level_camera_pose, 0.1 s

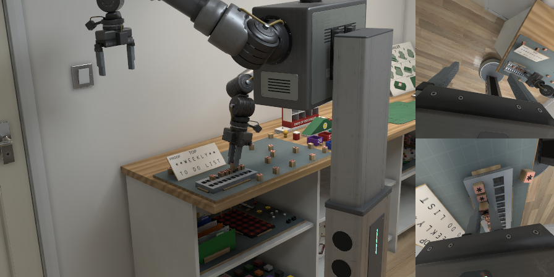R 65 681 1892, -19 97 -16, 65 0 -76, 19. L -294 278 1674, 0 100 0, 63 0 78, 110. Base. Camera 750, -1 30 96, 100 4 0
R516670723481597484565500424019 L426569668500600500563500578110 B500500500

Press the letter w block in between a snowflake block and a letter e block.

R517673723481597484565501424010
